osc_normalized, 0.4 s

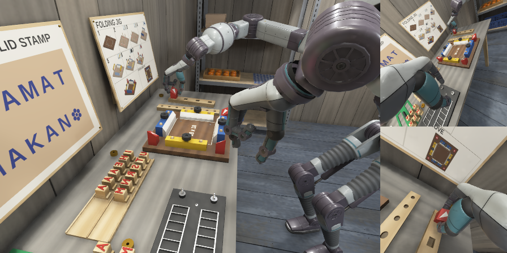R 802 -419 59, 0 0 -100, 91 -42 0, 24, tips 21 27 153, 22 89 155, 9 54 93. L 710 339 213, 0 0 -100, -49 87 0, 26, tips 22 -26 153, 22 -90 155, 9 -54 93. Camera 893 695 479, -14 -86 -50, -99 15 1

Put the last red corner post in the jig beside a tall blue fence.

[0.000, 0.000, 0.000, 0.000, 0.000, 0.000, 0.71, 0.001, 0.024, 0.000, 0.000, -0.030, 0.000, 0.000, 0.000, 0.000, 0.000, 0.000, 0.000, 0.000, 0.000, 0.000, 0.56, 0.000, 0.000, 0.000, 0.000, 0.000, 0.000, 0.000, 0.000, 0.000]
